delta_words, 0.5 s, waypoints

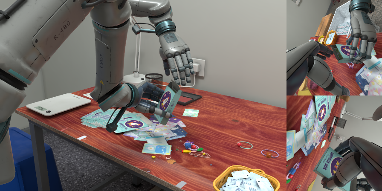R 55 321 830, 88 43 20, -22 0 97, 70, tips 15 3 123, 21 88 123, 4 88 123, -12 87 119, -27 82 106. L 91 237 889, 17 98 7, -23 -3 97, 93, tips 15 10 122, 21 -103 119, 4 -105 123, -12 -105 119, -28 -102 98. Camera 1139, 0 32 95, 100 1 0

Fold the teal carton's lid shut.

R down 1 near 1 close 15t499520498i500488500m500495500r500497500l500499501 L left 22 down 2 near 6 tipaway 0t501500500i500502500m500500500r500500500l501500500
